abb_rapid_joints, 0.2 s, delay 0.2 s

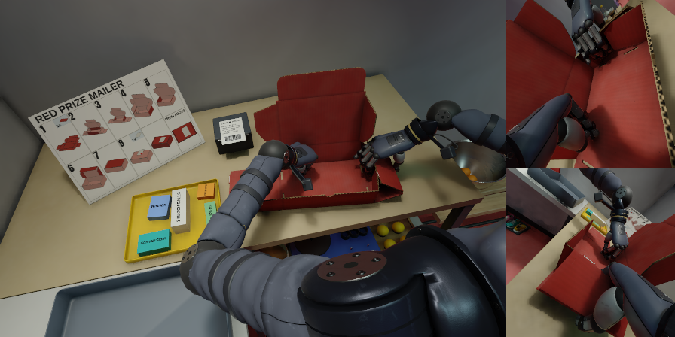R joints 29 35 -43 95 75 -59 -46, 492 -98 26, 4 14 -99, 25 96 15, 44, tips 16 6 124, 21 64 123, 4 65 124, -13 69 122, -27 103 103. L joints 42 33 -58 86 61 -47 -33, 574 95 15, 23 3 -97, -37 93 -6, 0, tips 8 -40 122, 19 -34 119, 4 -51 125, -13 -48 121, -27 -47 108. Torso joints 730. Base. Camera 7 307 739, 66 -8 -75, -26 -96 -13
T_ROB_R: MoveAbsJ [29.0,35.4,-42.8,94.7,75.2,-59.3,-45.7], vmax, fine, tool0;
T_ROB_R: g_MoveTo 43.6;
T_ROB_R: Set_thumb [15.5,5.9,123.7];
T_ROB_R: Set_index [20.8,63.6,122.8];
T_ROB_R: Set_middle [4.2,65.2,124.0];
T_ROB_R: Set_ring [-12.7,69.3,121.8];
T_ROB_R: Set_little [-27.4,102.5,103.1];
T_ROB_L: MoveAbsJ [41.8,32.8,-58.3,86.2,60.7,-46.8,-33.2], vmax, fine, tool0;
T_ROB_L: g_MoveTo 0.0;
T_ROB_L: Set_thumb [8.2,-40.1,121.8];
T_ROB_L: Set_index [19.2,-34.1,118.6];
T_ROB_L: Set_middle [4.4,-50.9,124.8];
T_ROB_L: Set_ring [-12.7,-47.5,121.4];
T_ROB_L: Set_little [-27.0,-47.3,108.5];
Set_torso [730.0];
Set_base [0.0,0.0,0.0];

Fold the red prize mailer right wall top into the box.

T_ROB_R: MoveAbsJ [28.4,36.0,-42.1,94.1,76.4,-58.9,-46.1], vmax, fine, tool0;
T_ROB_R: g_MoveTo 28.3;
T_ROB_R: Set_thumb [17.5,37.5,121.2];
T_ROB_R: Set_index [20.7,58.9,122.4];
T_ROB_R: Set_middle [4.4,59.5,121.9];
T_ROB_R: Set_ring [-12.2,61.6,119.8];
T_ROB_R: Set_little [-27.3,88.0,108.4];
T_ROB_L: MoveAbsJ [41.3,32.0,-58.9,84.2,61.1,-46.3,-34.1], vmax, fine, tool0;
T_ROB_L: Set_thumb [18.3,-68.6,108.5];
T_ROB_L: Set_index [18.3,-29.6,115.7];
T_ROB_L: Set_middle [4.7,-40.3,119.7];
T_ROB_L: Set_ring [-11.7,-43.4,119.4];
T_ROB_L: Set_little [-26.6,-47.6,109.2];
